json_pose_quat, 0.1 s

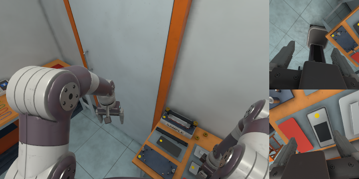R 251 -347 107, 0 2 -100, 71 -70 -1, 94. L 389 137 326, 0 0 -100, 0 -100 0, 94. Base. Camera 23 3 898, 72 4 -69, 5 -100 0
{"right": {"position": [0.251, -0.347, 0.107], "rotation": [0.009, -0.923, -0.386, -0.003], "gripper": 0.094}, "left": {"position": [0.389, 0.137, 0.326], "rotation": [0.000, 1.000, 0.000, -0.001], "gripper": 0.094}, "base": [0.000, 0.000, 0.000]}

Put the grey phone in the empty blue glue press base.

{"right": {"position": [0.241, -0.385, 0.082], "rotation": [0.006, -0.895, -0.445, -0.001]}, "left": {"position": [0.390, 0.137, 0.326]}}
